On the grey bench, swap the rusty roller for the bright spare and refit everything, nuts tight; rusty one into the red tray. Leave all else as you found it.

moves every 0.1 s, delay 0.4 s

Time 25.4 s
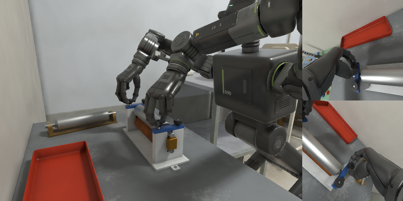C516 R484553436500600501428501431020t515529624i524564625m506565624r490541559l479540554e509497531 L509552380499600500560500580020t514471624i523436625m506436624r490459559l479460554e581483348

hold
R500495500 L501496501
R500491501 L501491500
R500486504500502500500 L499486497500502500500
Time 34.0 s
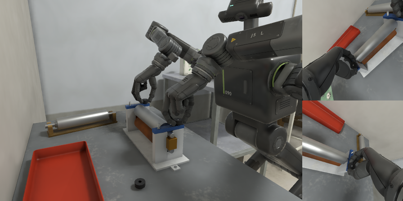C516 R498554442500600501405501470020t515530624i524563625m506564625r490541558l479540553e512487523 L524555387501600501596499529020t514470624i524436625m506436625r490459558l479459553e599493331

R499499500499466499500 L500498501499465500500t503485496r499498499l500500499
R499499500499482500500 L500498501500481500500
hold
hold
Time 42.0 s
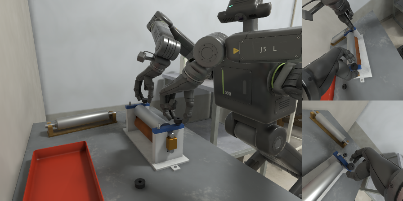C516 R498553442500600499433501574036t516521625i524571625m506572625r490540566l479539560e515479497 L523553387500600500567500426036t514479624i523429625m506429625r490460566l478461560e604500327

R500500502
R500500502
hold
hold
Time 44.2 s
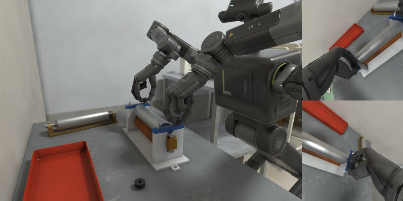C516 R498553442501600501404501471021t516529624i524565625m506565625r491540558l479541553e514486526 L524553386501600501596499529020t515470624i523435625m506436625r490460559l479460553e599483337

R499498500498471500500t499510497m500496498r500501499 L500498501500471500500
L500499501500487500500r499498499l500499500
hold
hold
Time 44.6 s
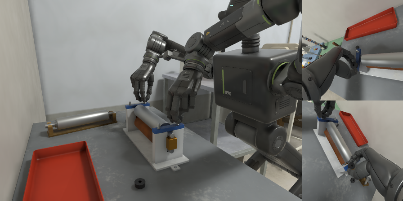C516 R498553442500600501452501412021t516530624i524565625m506566625r490541557l478542551e514497541 L524552387500600500549500587020t514470624i524435625m506436624r490459557l478459551e586475352

R500495500500500500500 L500495501
R500490500 L500491500
R499487502500504500500 L499487497500502500500
R497489506500509500500 L497487491500505500500t504490498
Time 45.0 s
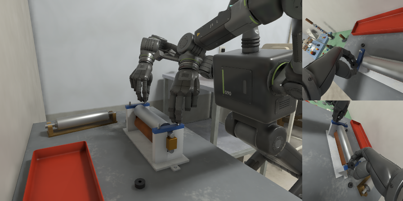C516 R498552442500600500468500405021t516530624i524565625m506565625r490542556l478542551e513501543 L524552387500600500532500595020t514470624i524435625m506435624r490457556l478458551e581474357

R491500516500516500500 L492495478501508500500e513504484
R485513525500521500500 L486505466501511500500
R479526534500526500500 L482514455500512501500t500491497
R476534539501528501500 L480520451500513501500
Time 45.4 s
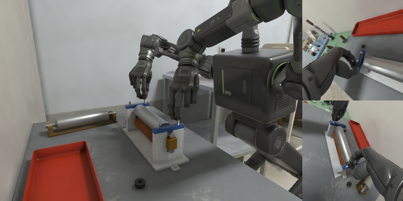C516 R497549443500600500465500406021t515530624i524565625m506566625r490542556l478542551e514500543 L523549386500600500534500594020t515470624i524435625m506436624r489457556l478458551e582473357

R475541541501529501500 L480526450501513501500e510537464
R477543537500528501500 L480531453501513501500e508541466
R483542529500526500500 L483538458500513501500e506545469
R489537520500522500500 L486541466500514501500e504541476
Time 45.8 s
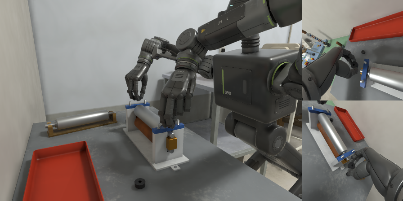C516 R490556454500600499438500421021t515530624i524565625m506566625r490542556l478542551e517503550 L516552372500600501548499588020t517470624i524434625m506436624r489457556l478458551e587477348

R494529511500515500500 L492542477500512501500e502534483
R498519504500508501500 L496536487500509502500e502527488
R501513501 L499527496500506501500e501522491
R501509500 L500518499500503501500e500518493
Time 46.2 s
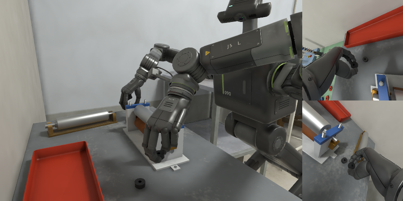C516 R482571467500600500415500447021t515530624i524565625m506566625r490542556l478542551e520512557 L509563356500600502561499579020t516470624i524434625m506436624r489457556l478458551e591493335

R501504500501500500500 L501510500
L501508501
L501504501
hold
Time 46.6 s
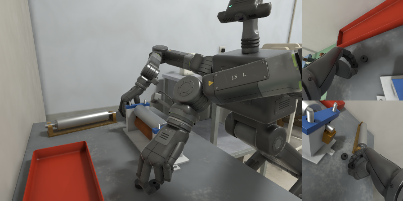C516 R480582470499600500408499460021t515530624i524565625m506566625r490542556l478542551e519515556 L506580349499600503572499569020t516470624i524434625m506436624r489457556l478458551e592505329

L501499500
hold
hold
Rt501509498r500501500
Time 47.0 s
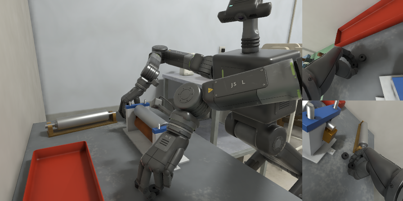C516 R480583470500600500408500460021t515530624i524565625m506566625r490542556l478542551e518515556 L506582349499600502572499569020t516470624i524434625m506436624r489457556l478458551e591508328

R501499499
R501499498 L501500499t499491498i499506499
hold
hold
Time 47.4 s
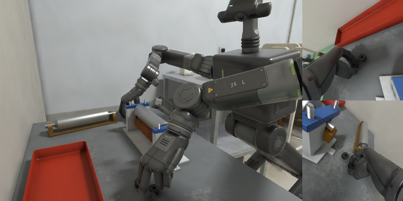C516 R480583470500600500408500460021t515530624i524565625m506566625r490542556l478542551e518515556 L506582349498600502572500569020t516470624i524434625m506436624r489457556l478458551e591508328

hold
Lt501493498i499504499m500502499
Lt500498500i500501500m500501500
Lt500501500i500499500m500499500
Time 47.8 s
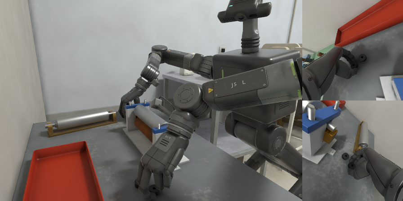C516 R480583469500600500408500460021t515530624i524565625m506566625r490543556l478542551e518515555 L506583349498600502572500569020t515470624i524435625m506436624r489457556l478458551e591508328

L501498500t500501500m500499500
L501493500t500502500i500498500m500498500
L501485500500499500500t500502500i500497500m500497500
L501471500500493500500t500506500i500494500m500494500r500501501l500501501
L502459502500485500500r500501502l500500503e496479509
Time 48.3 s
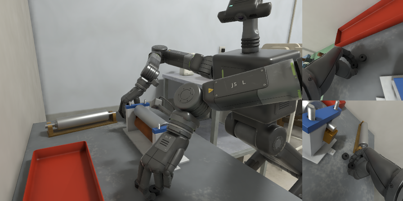C516 R480583469500600500408500460021t515530624i524565625m506566625r490543556l478542551e518515555 L506583349498600502572500569022t515472624i524434625m506435625r489457556l478458551e591508328

L503449506500478500500m500496501r500502506l500501504e489472516
L505447510499473499500r500501504l501502506e486469520
L508450517499470499500r500501506e482470524
L510456524500470499500r500501505l501500502
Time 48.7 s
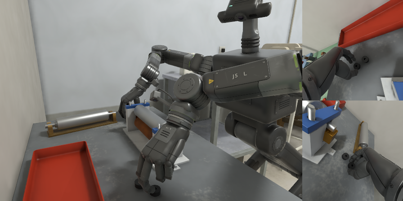C516 R480583469500600501408500460021t515530624i524565625m506566625r490543556l478542551e518515555 L506577348499600502570499572028t514474624i524431625m506432624r490457556l478458551e592506329

L514468533500470499500r500501503l501500502
L518477541500470499500r500500502
L522488550499470499500e475475539
L524497555499470499500l500501501e478467549
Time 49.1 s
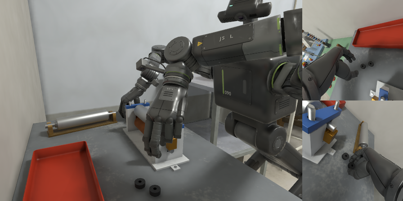C516 R480582469500600501408500460021t515530624i524565625m506566625r490543556l478542551e518515555 L508557352498600501540500592036t514478624i524428625m506428625r490459562l478460557e587494336

L523506552500471498500e478473549
L520513543500473499500e481482543
L513519527500478499500e483494530
L508522513500485499500e486504515
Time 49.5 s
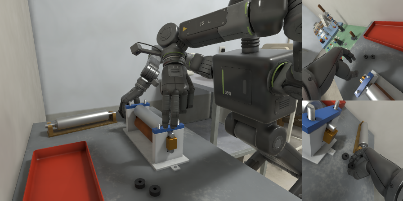C516 R480583469500600501408500460021t515530624i524565625m506566625r490543556l478542551e518515555 L516547371499600500494500600036t514478624i524428625m506427625r490460566l479460559e579485348

L503520503e490508504
L502516500501498500500
L501508500
hold
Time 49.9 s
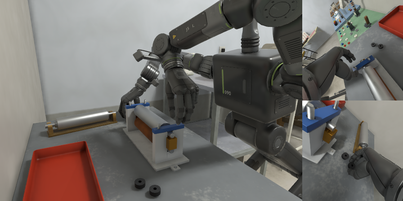C516 R480583470500600500408500460021t515530624i524565625m506566625r490543556l478542551e518515555 L523553386500600498461501592036t514478624i524428625m506427625r490460566l478461560e571477365

hold
hold
Rt501508498i500497499m500497499 Lt501497500i500503500m500503500
Rt500503500i500499500m500499500 Lt501495500i500505500m500505500
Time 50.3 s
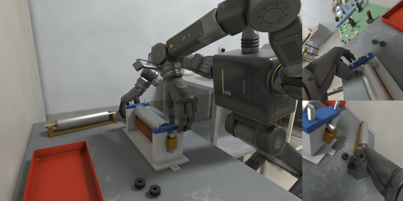C516 R480583469500600500408500460021t515530624i524565625m506566625r490543556l478542551e518515555 L523558386500600499458501591036t514478624i524428625m506427625r490460566l478461560e568479366

Rt500499500i500501500m500501500 Li500505500m500505500
Rt500499500i500501500m500501500 Lt500496500i500505500m500505500
Rt500498500i500502500m500502500 Lt500496500i500505500m500505500
Rt500498500i500503500m500503500 Lt500496500i500505500m500505500
Rt500494500i500505500m500505500r500499501l500499501 Lt500496500i500505500m500505500
Rr500500503l500500503 Lt500496500i500505500m500505500
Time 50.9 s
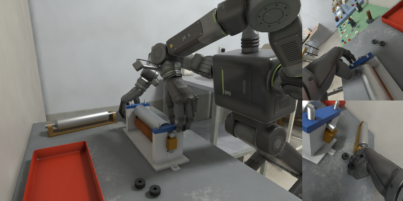C516 R480583470500600500408500460022t515529624i524566625m506567625r490543556l478542551e518515555 L523558386500600499458501591028t515474624i524432625m506432625r490460566l478461560e568479366

Rr500499504l500499504 Lt500496500m500501500
Rt500498500r500497505l501497504 Lt499500500i499502500m500502499
Rr500498506l501497504 Lt500490497i498506498m500506497r500500499l501500499
Rt500499500i500501500 Lt502480493i498511496m500511495r500500497l501500497
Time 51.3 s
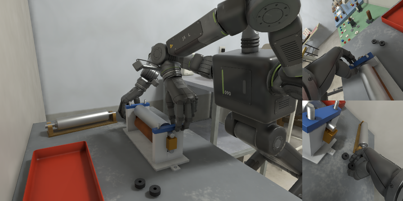C516 R480583470500600500408500460029t515526624i524569625m506570625r490543556l478542551e518515555 L523558386500600499458501591017t515470624i524438626m506438626r490460566l478461560e568479366

Rr500501503 Lt503473488i498515494m499514493
Rr500500502l500500502 Lt503474489r500500497l501500497
Lm499514494r500500497l501499497
hold
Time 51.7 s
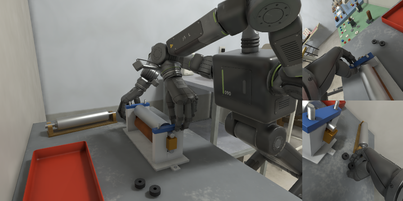C516 R480583469500600500408500460035t515522624i524572625m506573625r490540562l479539557e518515555 L523558386500600499458501591014t515468624i524439626m506439626r490460566l478461560e568479366

Li497515494r500500497l500500498
Lr500499497l500500498
hold
hold
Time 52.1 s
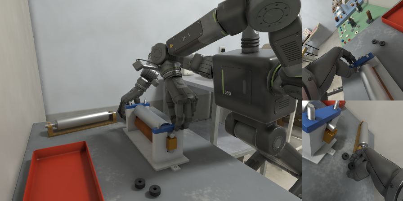C516 R480583470500600500408500460036t515522624i524573625m506573625r490540566l479538559e518515555 L523558386500600499458501591011t515466624i524440625m506440625r490460562l479461556e568479366

Lr500499498l500499498
hold
R501497500
R501493500 Lt504475489r500499499l500499499
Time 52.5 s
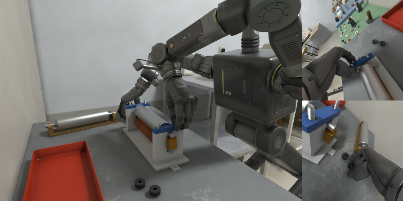C516 R480583470500600500408500460036t515522624i524573625m506573625r490540566l479539559e518515555 L523558386501600499458501591011t515466624i525440625m506440625r490459558l479460553e568479366

R501486499500501500500 L501499500
R501476499500506500500 L501496500
R501468499500513500500 L501492500
R502459499500520500500 L501489500
R503453499500525500500e496471483 L501487500
R504453497500528500500 L501487500
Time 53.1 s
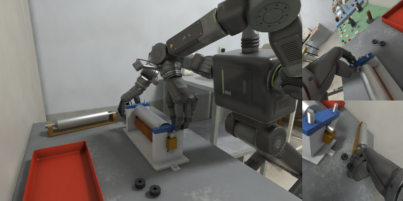C516 R480580470500600500408500460036t515522624i524573625m506573625r490540566l479539559e518514555 L523558386501600499458501591011t516466624i525440625m507440625r490458556l478459551e568479366

R504456494500529501500 L501487500
R507461489501529500500 L501487500
R509465485501528500500 L501487499500501500500
R513471479501528500500e494468453 L500489494500506501500
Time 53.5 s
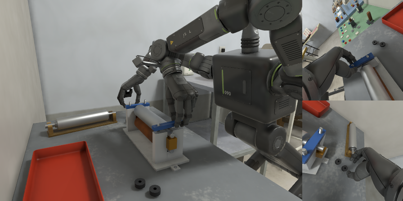C516 R480567469500600500402500480036t515522624i524573625m506573625r490540566l479539559e517507551 L523556386501600499458501591011t516466624i525440625m507440625r490458556l478459551e569478366

R517478474500528500500e497468448 L498492487500511501500
R521487467500529500500e501467440 L496500476500518501500
R524495463500529500500e507467435 L492508465500524501500
R523503463501529500500e509474434 L490517457500527502500
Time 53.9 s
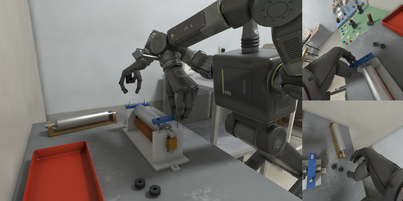C516 R482551467500600500402500520036t515522624i524573625m506573625r490540566l479539559e514494538 L523551387501600499458501591011t516466624i525440625m507440625r490458556l478459551e571476366

R521509467500528500500e506488441 L488522453500528502500
R516517475500526500500e500502452 L487526452500529502500e522525458
R511522484500524500500e496510464 L487528453500529502500e523535455
R506523492499518500500 L488530456500528502500e525543454
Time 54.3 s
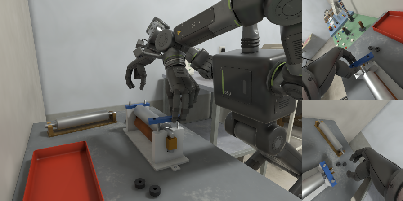C516 R490544454500600500421500561036t515522624i524573625m506573625r490540566l479539559e514480515 L520550378499600500481500598011t516466624i525440625m507440625r490458556l478459551e576477359

R503520498499511500500 L490531460499527502500e524543461
R501517501500505500500 L493530471499524503500e522538470
R501513502 L495528481499520503500e517533478
R501507502 L498521492500513502500
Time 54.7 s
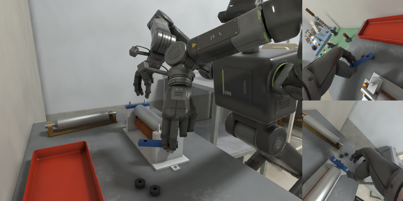C516 R497550442500600501449499586036t515522624i524573625m506573625r490540566l479539559e515479494 L515561358498600501521499598011t516466624i525440625m507440625r490458556l478459551e584487343

L499516497500507501500
R500500502 L500510501
L500507501
L501503501
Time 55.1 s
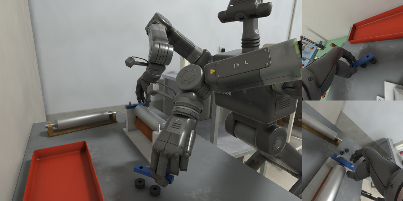C516 R497557441500600501458499591036t515522624i524573625m506573625r490540566l479539559e513482490 L511574345496600502552500585011t516466624i525440625m507440625r490458556l478459551e593502329

hold
hold
hold
hold
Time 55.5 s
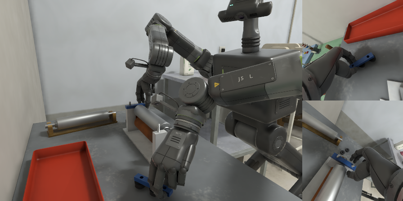C516 R497558441500600501458499591036t515522624i524573625m506573625r490540566l479539559e513482490 L511579344495600502557501582011t516466624i525440625m507440625r490458556l478459551e594506328

hold
R500499502 L500498502
hold
L500497502
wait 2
Rt500502500i500498500m500498500 L500499501500501500500t502480493i497512496m499510496
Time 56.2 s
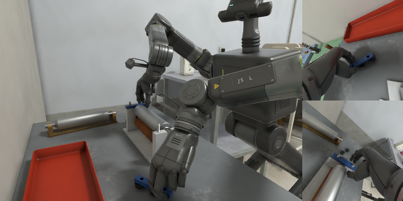C516 R497558442500600501458499591036t515522624i524573625m506573625r490540566l479539559e513482490 L511580344495600502557501582011t516466624i525440625m507440625r490458556l478459551e594506328

Rt500505500i500496500m500496500 Lt500493498i499504499m500503499
L501499501500500500500t500501500i500499500m500499500
Rt500504500i500496500m500496500 Lt500501500m500499500
Rt500503500i500496500m500496500 Lt500501500i500498500m500498500
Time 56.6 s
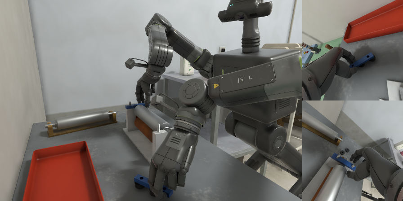C516 R497558442500600501458499591036t515522624i524573625m506573625r490540566l479539559e513482490 L511580345495600503557501582011t516466624i525440625m507440625r490458556l478459551e594506328

Rt500503500i500496500m500496500 Lt500501500i500498500m500498500
Rt500503500i500496500m500496500 Lt500505500i500494500m500494500r500501501l500501501
Rt500504500i500496500m500496500 Lt500511500i500489500m500489500r500503503
Ri500496500m500496500 Lt500515500i500485500m500485500r500501506l500501504
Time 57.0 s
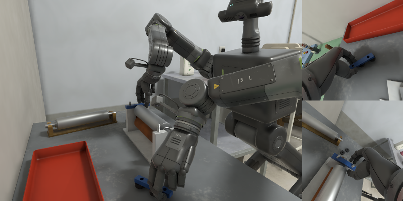C516 R497558442500600501458499591026t515527624i524568625m506568625r490540566l479539559e513482490 L511580345495600503557500582016t516469624i525439626m506439626r490458556l478459551e594506328

Rt500504500i500496500m500496500 Lt500517500i499483500m500483500r500501505
Rt500504500i500496500m500496500 Ll501501506
Rt500501500i499500500m501500500 Lr500500502
Rt501511496i499496498m500496498r500500499l500501499 Lr500500502l501501504
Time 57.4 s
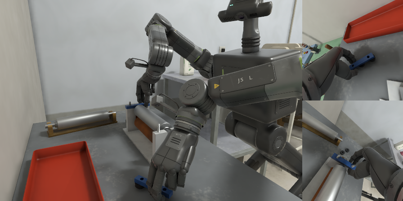C516 R497558442500600501458499591017t515531624i524563625m506563625r490540566l479539559e513482490 L511580345495600503557501582032t516476624i524430626m507430626r490460558l478459552e594506328

Rt502521492i498491496m500492495r500500497l501500498 Lr500500502l500500502
Rt503527489i498487495m499488494l501501497 Lr500500502
Rm499488494r500500497 Lr500500502
Rr500500497l501500497
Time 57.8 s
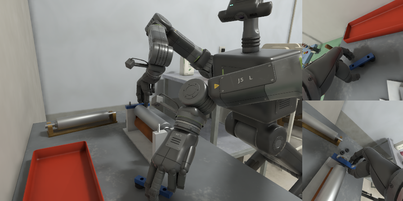C516 R497558442500600501458499591015t515531625i524561625m506561625r490540566l479539559e513482490 L511580345495600503557501582060t516490624i524416626m507416626r490460563l479461558e594506328

Rr500500497l500500498
Rt502525490r500500497l500500498
Rr500500497l500500498
hold
Rr499501498l500501498
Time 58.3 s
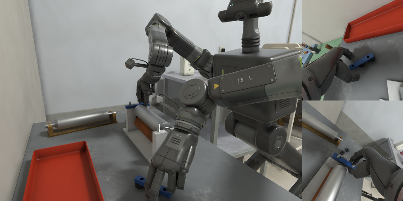C516 R497558442500600501458499591012t516534624i524560625m506560624r490540562l479540556e513482490 L511580345495600503557500582060t516491624i524416626m507416626r490460566l478461559e594506328

hold
hold
Rr500501499l500501499
hold
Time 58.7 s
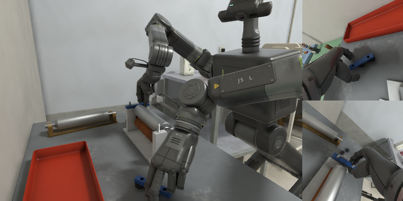C516 R497558442500600501458499591012t515534624i524560625m506560624r491540559l479539553e513482490 L511580345495600503557500582060t516491624i524416626m507416626r490460566l478461559e594506328

hold
R501495502r500501499l500501499
R501492502 L500497501
R501489502 L500492501
R501488501 L501485502
R501487501 L501472503500503500500
R501487502 L501461506499506500500e509483503
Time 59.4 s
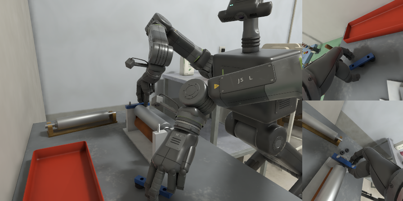C516 R497557442500600501458499591012t515534624i524560625m506560624r490542556l478542551e513482490 L511580345495600503557500582060t516491624i524416626m507416626r490460566l478461559e594506328

R501487502 L499452515499509499500e506479506
R500487502499499500500 L498451528499511499500e500477510
R498488506499494500500 L496456543499512499500e493477513
R496491512499489501500 L495467553499513499500e484479517
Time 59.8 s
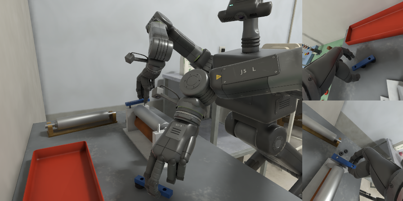C516 R497553442500600501458499591012t515534624i524561625m506560624r490542556l478542551e514481491 L511572345495600503560500580060t516491624i524416626m507416626r490460566l478461559e595504328

R490499522499482501500 L493480560499512499500e476484519
R484506531499477501500 L492487562499511499500e471485523
R481515539499473501500 L493494563500510499500e470487525
R479520543499471501500 L493496564500510499500e469488528
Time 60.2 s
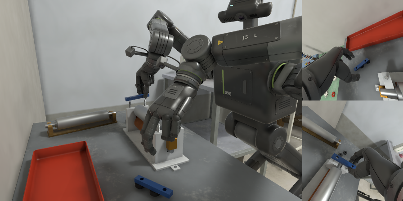C516 R497549442500600501455500590012t515534624i524561625m506560624r490542556l478542551e515479494 L510556354497600502569501572060t516491624i524416626m507416626r490460566l478461559e597495331

R480525543498472501500 L493498562500510499500e468491530
R482527540498472501500e500534567 L493500561499510499500e468493532
R484532535499471501500e501545565 L494504556500510499500e471496530
R486534530499472501500e504554560 L496510547500509500500e475501526
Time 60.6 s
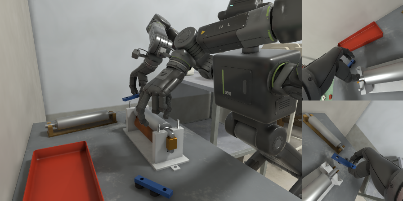C516 R491551453499600499430500572012t515534624i524561625m506560624r490542556l478542551e514480511 L507550379498600501580501560060t516491624i524416626m507416626r490460566l478461559e586488340

R491533520499476502500e507546546 L497514528500507500500e483505515
R495529511499481502500e507536532 L500518511e489508506
R499521504499487501500e504525518 L501519500e493509500
R500515501500493501500e502518510 L502520498e493509500
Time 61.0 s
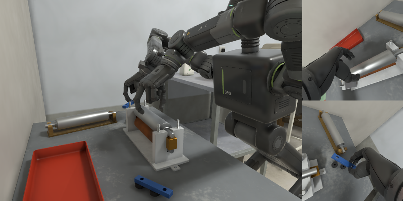C516 R483563470499600496408501538012t515534624i524561625m506560624r490542556l478542551e514494538 L504551404500600500588500548060t516491624i524416626m507416626r490460566l478461559e573485353

R501510500 L501517500
R501508500 L502515500
L501507500
hold
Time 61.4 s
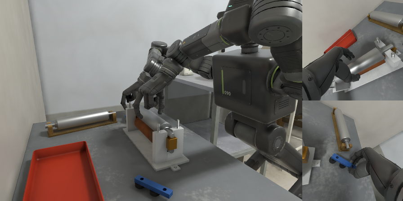C516 R480576476499600495400500510012t515534624i524561625m506560624r490542556l478542551e516509552 L503559411501600500591500542060t516491624i524416626m507416626r490460566l478461559e568487357

hold
hold
L501499499
R501499499
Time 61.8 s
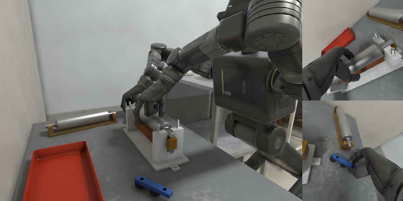C516 R480580476499600495400499509012t515534624i524561625m506560624r490542556l478542551e516512552 L503564412501600500591500542060t516491624i524416626m507416626r490460566l478461559e566490358

L501499498
L502500497
hold
hold
hold
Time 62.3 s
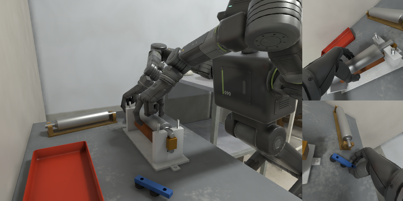C516 R480580476499600495400499509012t515534624i524560625m506560624r490542556l478542551e516512552 L503564412500600500591500542060t516491624i524416626m507416626r490460566l478461559e566490358

hold
Rt501516494i499491497m500492497r500501500 Lt499495501i500503500m500504500
Rt500504499i500498500m500498500r500501500 Lt499490501i500508500m500510500
Rt500499500i500501500m500501500r500499500 Lt500488500i500511500m500512500
Rt500499500i500502500m500501500r500499500 Lt500489500i500512500m500513500
Rt500499500i500502500m500502500 Lt500497500i500513500m500513500
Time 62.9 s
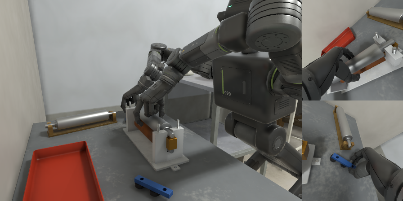C516 R480580476499600495400499509012t515534624i524561625m506560624r490542556l478542551e516512552 L503564411500600500591500542060t516491624i524416626m507416626r490460566l478461559e566490357

R501499500t500498500i500503500m500502500 Lt500493498i500503499m500504498
Rt500492500i500507500m500507500r500499502l500499501 Lt502474493i499509497m499510495r500499498l501500498
R502498500t500488500i500511500m500511500r500499506l501497503 Lt504458484i498516494m499516491r500500497
R502492500l500498504 Lt505456482i498520493m499521491l501500497
